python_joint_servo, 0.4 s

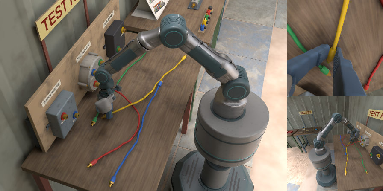R joints -18 41 93 14 47 -38, 578 226 22, -7 17 -98, -71 68 17, 16. Torso joints 130. Base. Camera 58 1132 1259, 24 -64 -73, -94 -34 0
arm.servo_j([-0.315, 0.713, 1.631, 0.252, 0.827, -0.662])
arm.gripper.move(0.016)
torso.move(0.130)
base.move(0.000, 0.000, 0.000)

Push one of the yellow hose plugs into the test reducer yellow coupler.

arm.servo_j([-0.193, 0.512, 1.809, 0.325, 0.808, -0.590])
arm.gripper.move(0.000)
